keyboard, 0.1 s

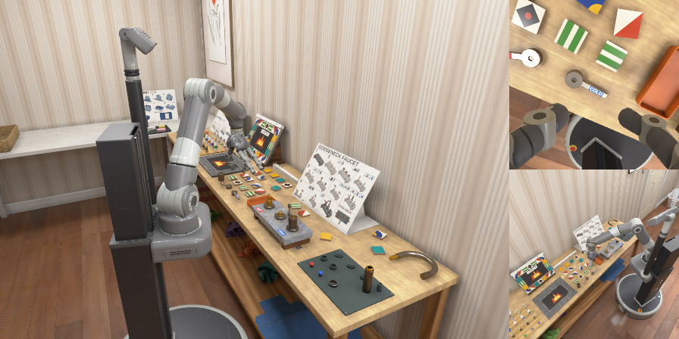R -89 659 1607, 2 100 -3, 76 -3 -65, 50, tips 0 -38 176, 30 125 157, 0 35 178, -30 124 157. Base. Camera 822, -1 39 92, 100 1 0

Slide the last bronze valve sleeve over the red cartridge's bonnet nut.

> a12 f6 w20 q2
